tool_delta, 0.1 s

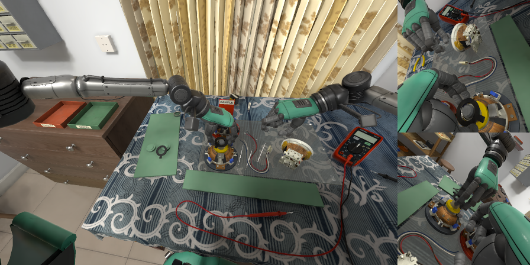R 211 368 323, -34 94 1, -94 -34 3, 22, tips 17 21 106, 17 73 108, 6 44 74, -10 40 66, -22 39 59. L 49 381 312, 2 100 -2, -99 1 -13, 39, tips 15 -20 124, 24 -74 125, 6 -74 125, -10 -42 58, -22 -42 52. Base. Head 18 36. Camera 474, -5 73 68, 100 6 0

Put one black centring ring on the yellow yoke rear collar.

R500500500500500500501t500500500i500501500m500500500l500500499 L500499503500500500485t501494499i500503500m500502499r500500500l501500500 B500500500
